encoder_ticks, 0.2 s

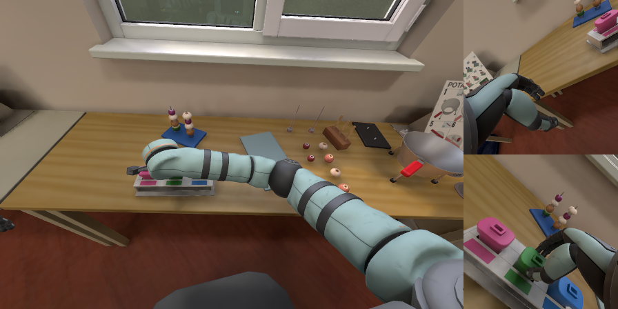R joints 71 11 -58 89 59 -115 125, 516 96 91, 3 15 -99, 99 -15 1, 30, tips 13 17 104, 18 59 105, 3 60 105. L joints -25 63 38 128 90 -77 45, 354 450 133, 3 -13 -99, -99 -11 -1, 45, tips 13 -10 104, 18 -68 105, 4 -68 105. Torso joints 205. Base. Head -12 40. Camera 164 -15 552, 63 -16 -76, -20 -98 4
2850,2169,1392,3065,2717,740,3473,30,13,17,104,18,59,105,3,60,105,1760,2764,2477,3509,3072,1172,2564,45,13,-10,104,18,-68,105,4,-68,105,205,0,0,2048,1911,2504

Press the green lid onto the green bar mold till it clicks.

2846,2168,1386,3060,2707,751,3469,15,16,45,95,17,39,98,4,50,102,1760,2764,2477,3509,3072,1172,2565,45,13,-10,104,18,-68,105,4,-67,105,205,0,0,2048,1912,2504
